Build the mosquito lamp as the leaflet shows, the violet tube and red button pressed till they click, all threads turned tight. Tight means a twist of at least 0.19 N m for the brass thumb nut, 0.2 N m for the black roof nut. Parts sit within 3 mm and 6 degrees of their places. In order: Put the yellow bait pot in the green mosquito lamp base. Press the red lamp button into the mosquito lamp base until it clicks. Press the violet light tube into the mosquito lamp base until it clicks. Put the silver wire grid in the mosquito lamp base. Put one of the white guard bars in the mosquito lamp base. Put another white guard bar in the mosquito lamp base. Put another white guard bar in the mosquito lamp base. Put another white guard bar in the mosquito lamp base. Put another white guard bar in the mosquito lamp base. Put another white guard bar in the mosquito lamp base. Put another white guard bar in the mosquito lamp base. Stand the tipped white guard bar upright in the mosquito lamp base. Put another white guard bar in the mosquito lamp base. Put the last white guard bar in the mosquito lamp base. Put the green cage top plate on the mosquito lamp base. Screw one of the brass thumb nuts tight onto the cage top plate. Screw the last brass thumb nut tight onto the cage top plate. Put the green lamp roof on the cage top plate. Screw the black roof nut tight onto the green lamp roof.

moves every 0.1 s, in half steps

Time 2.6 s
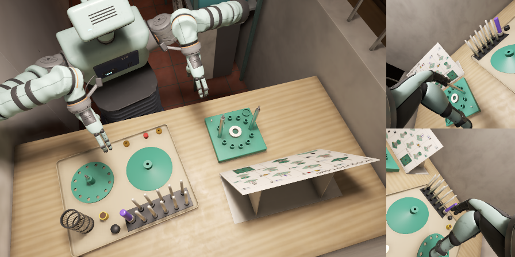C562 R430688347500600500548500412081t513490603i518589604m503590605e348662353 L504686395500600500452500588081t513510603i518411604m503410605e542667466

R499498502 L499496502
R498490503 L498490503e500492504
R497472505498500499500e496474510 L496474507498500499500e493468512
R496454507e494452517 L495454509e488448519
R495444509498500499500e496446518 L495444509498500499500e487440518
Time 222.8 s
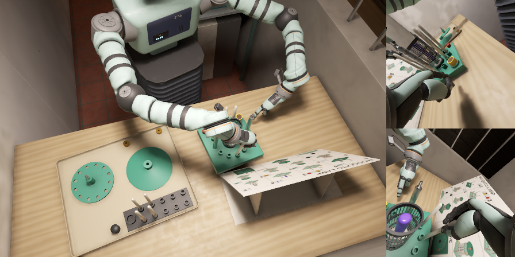C562 R543703347503599513597500476003t513530604i519544605m505547605e453672373 L575737397500600500577500564000t528435579i524407602m505466554e597691482

R504500501505608517500e499448502
R509500503503612520500
R506500500501612520500
R505500498500608519500
R500496506491580512500
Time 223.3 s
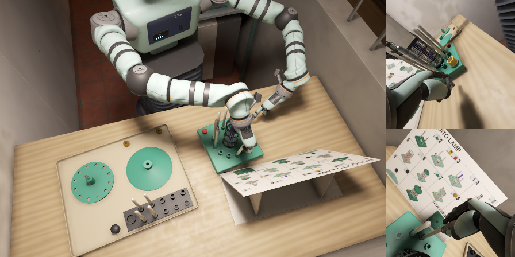C562 R545704347500599514530513406003t513530604i519544605m505547605e463658379 L576737397500600500577500564000t528435579i524407602m505466554e597691482

R496496518483544505500
R496496524480520501500
R495498526482506502500
R496500518489500502500
hold
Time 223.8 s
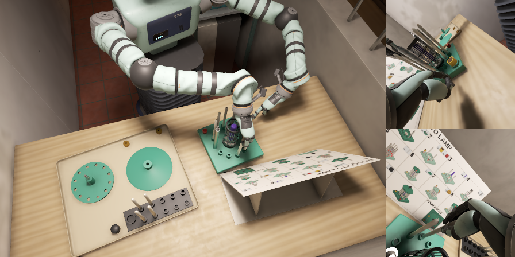C562 R545704351500600500517500401003t513530604i519544605m505547605e466654382 L575737397500600500577500564000t528435579i524407602m505466554e597691482

hold
hold
R497502501
R497506501t499507498i500498499m500496499
R496506501t499510497i500497499m500495498
hold
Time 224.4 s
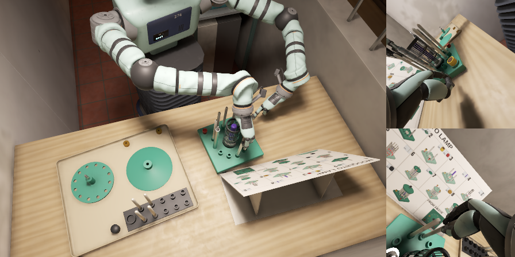C562 R545705351500600500517500401002t513531604i519543604m505547605e466655382 L575737397500600500577500564000t528435579i524407602m505466554e597691482

Rm500494498
hold
hold
R497506501
R497510501
R497512501
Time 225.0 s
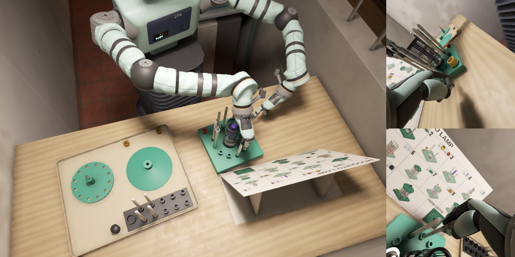C562 R545706351500600500517500401001t513532604i519542604m506548606e466656382 L575737397500600500577500564000t528435579i524407602m505466554e597691482

R497508501
hold
hold
R497496501
hold
Rm499492496
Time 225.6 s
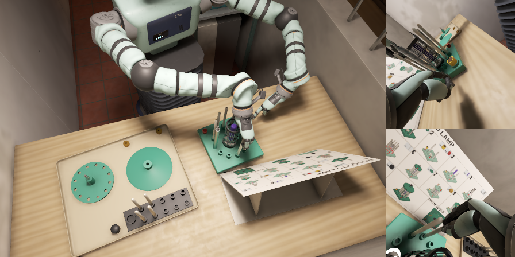C562 R545707351499600500517500401001t513532604i519542604m506548606e466656382 L575737397500600500577500564000t528435579i524407602m505466554e597691482

hold
R495498502t499507498m499494497
R495500502t499503499m500497499
R495502502500502500500t500499500i500501500m500501500
R497502501501504498500m501501500
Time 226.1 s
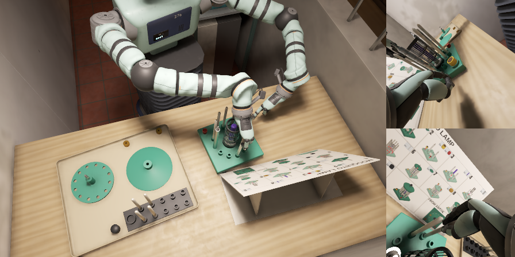C562 R545707351500600500516500401002t513531604i519542604m505548606e466656382 L575737397500600500577500564000t528435579i524407602m505466554e597691482

R497500501t500498500i500503500m500502500
R497498501500502500500t500498500i500503500m500503500
R497496501500504500500t500496500i500506501m500505500
Rt500492500i501511501m500508500
Ri501510501m500506499
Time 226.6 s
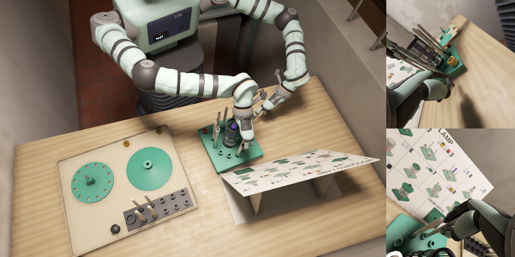C562 R545707351500600500513500401013t513526604i520549605m506554606e467656382 L575737397500600500577500564000t528435579i524407602m505466554e597691482

Rm500503499
R496496501500498500500i500504501
R496494501500496500500i500502500
R496488501500494500500
R497472503
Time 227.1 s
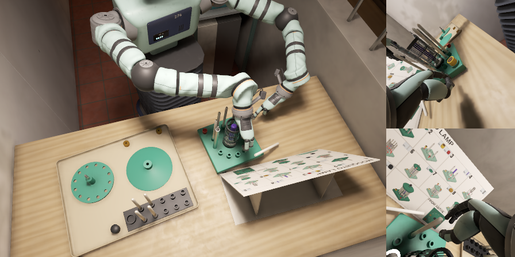C562 R545707351500600500515500401023t513521604i520557605m506557605e466656382 L575737397500600500577500564000t528435579i524407602m505466554e597691482

R497456503
R486438497500496500500
R474428489500492500500
R451444476500482500500
R426474463500474500500
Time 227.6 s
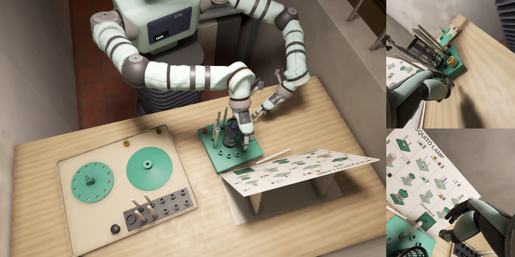C562 R540692348500600500524500403023t513521604i520557605m506557605e459649379 L576737397500600500577500564000t528435579i524407602m505466554e597691482

R411496453500470500500
R406506449500468500500
R408510450500466500500
R407512451500466500500
R407512451502466501500
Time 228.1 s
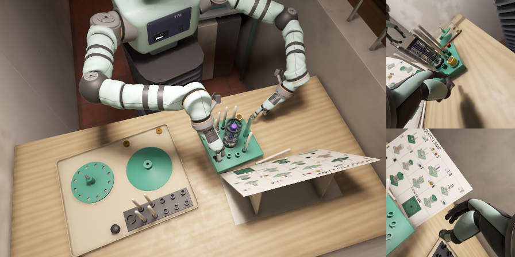C562 R515694334500600499552499415023t513521604i520557605m506557605e429654369 L575737397500600500577500564000t528435579i524407602m505466554e597691482

R407512451502466501500e417524495
R408512450500466500500e423520502
R408512450500466500500
R407512451500466500500
R407512451500466500500
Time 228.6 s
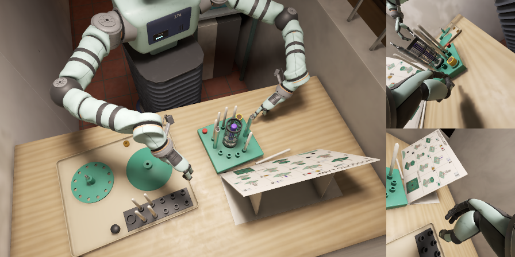C562 R490698320500600500577500436023t513521604i520557605m506557605e407661370 L575737397500600500577500564000t528435579i524407602m505466554e597691482

R410510450500466500500
R415510454500468500500
R424510462499472502500
R437508469499476502500
R455504477500482500500
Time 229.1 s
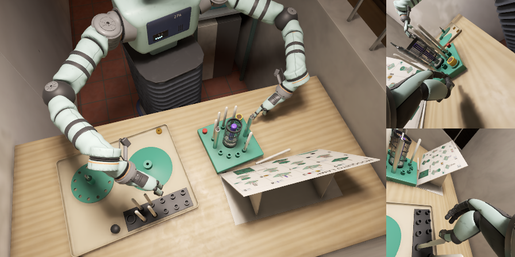C562 R468701308501600500592500460023t513521604i520557605m506557605e400666371 L575737397500600500577500564000t528435579i524407602m505466554e597691482

R469500485499488502500
R483500494499494502500
R496498501
hold
hold
hold
